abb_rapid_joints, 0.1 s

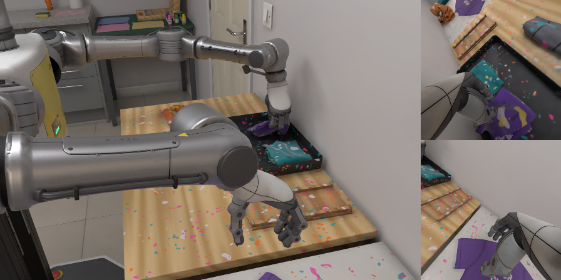R joints 87 110 -94 105 -81 48 -168, 514 -497 981, -8 1 -100, 100 0 -8, 59, tips 12 13 134, 25 88 135, 7 88 135, -11 89 131. L joints 81 28 -67 63 86 -80 -43, 765 91 873, 10 45 -89, -1 89 45, 1, tips 18 -45 132, 24 -62 134, 6 -62 135, -11 -58 131. Torso joints 635. Base. Camera 350 -932 1427, 17 85 -49, 98 -22 -4
T_ROB_R: MoveAbsJ [87.0,110.0,-94.2,105.0,-81.2,47.8,-167.5], vmax, fine, tool0;
T_ROB_R: g_MoveTo 58.6;
T_ROB_R: Set_thumb [12.5,13.5,134.0];
T_ROB_R: Set_index [24.9,88.3,135.2];
T_ROB_R: Set_middle [6.7,88.4,135.2];
T_ROB_R: Set_ring [-11.4,88.6,131.3];
T_ROB_L: MoveAbsJ [80.9,27.9,-67.3,63.4,86.1,-80.0,-42.6], vmax, fine, tool0;
T_ROB_L: g_MoveTo 1.3;
T_ROB_L: Set_thumb [17.7,-44.6,132.5];
T_ROB_L: Set_index [24.4,-61.6,134.4];
T_ROB_L: Set_middle [6.5,-62.5,134.6];
T_ROB_L: Set_ring [-10.9,-58.2,131.4];
Set_torso [635.5];
Set_base [0.0,0.0,0.0];

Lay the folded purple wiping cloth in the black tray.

T_ROB_R: MoveAbsJ [86.9,110.0,-94.2,105.0,-81.2,47.7,-167.5], vmax, fine, tool0;
T_ROB_R: g_MoveTo 58.9;
T_ROB_R: Set_thumb [12.6,13.2,134.0];
T_ROB_R: Set_index [24.8,87.7,135.2];
T_ROB_R: Set_middle [6.7,88.5,135.2];
T_ROB_R: Set_ring [-11.3,88.1,131.3];
T_ROB_L: MoveAbsJ [81.4,26.2,-69.1,62.1,86.5,-78.3,-42.2], vmax, fine, tool0;
T_ROB_L: g_MoveTo 0.0;
T_ROB_L: Set_thumb [17.7,-50.5,130.4];
T_ROB_L: Set_index [23.9,-57.9,133.1];
T_ROB_L: Set_middle [6.4,-60.2,133.6];
T_ROB_L: Set_ring [-10.9,-58.2,131.5];
